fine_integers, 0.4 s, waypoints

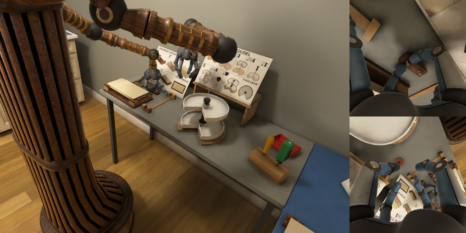R 645 -263 290, 0 1 -100, 0 100 1, 62, tips 0 -41 179, 41 0 179, 0 41 179, -41 0 179. L 739 62 17, 0 0 -100, 99 -11 0, 20, tips 0 20 163, 145 0 159, 0 -20 163, -146 0 158. Base. Camera -483 -883 866, 71 41 -58, 56 -83 9
64514,-26283,28973,45,31397,143,6207,0,-4108,17889,4062,-5,17909,-19,4059,17897,-4077,-25,17875,73915,6226,1670,-23345,-20982,22,2025,0,1997,16309,14488,-15,15866,0,-1988,16280,-14555,5,15776,0,0,0

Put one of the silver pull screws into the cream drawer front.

64522,-26294,28965,46,31398,136,6215,0,-4098,17890,4034,-5,17921,-19,4043,17929,-4067,-25,17955,73915,6209,1674,-23347,-20984,21,692,0,1198,16313,14620,-15,15774,0,-1247,16306,-14625,5,15707,1,-10,-4
